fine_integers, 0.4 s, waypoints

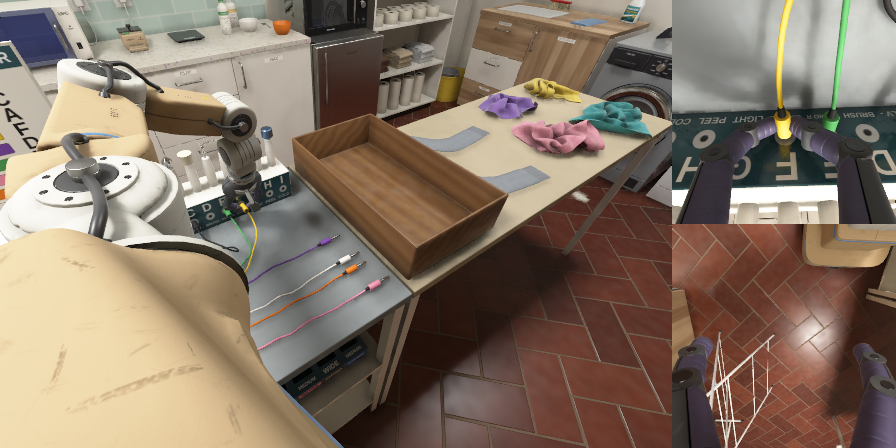R 365 -368 252, 0 0 -100, 0 100 0, 126, tips 0 -74 146, 0 74 147. L 223 722 47, 0 39 -92, -100 2 0, 7, tips 0 12 145, 0 -12 146. Base. Head 55 44. Camera 64 67 590, 41 59 -70, 82 -57 0
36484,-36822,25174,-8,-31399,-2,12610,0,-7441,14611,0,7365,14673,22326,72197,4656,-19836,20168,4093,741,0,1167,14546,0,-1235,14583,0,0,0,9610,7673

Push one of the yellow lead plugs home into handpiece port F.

36497,-36787,25180,-3,-31407,3,12610,0,-7436,14613,0,7360,14675,22344,73289,4667,-19816,20098,4149,0,0,-700,13669,0,1496,13151,26,8,2,9590,7668
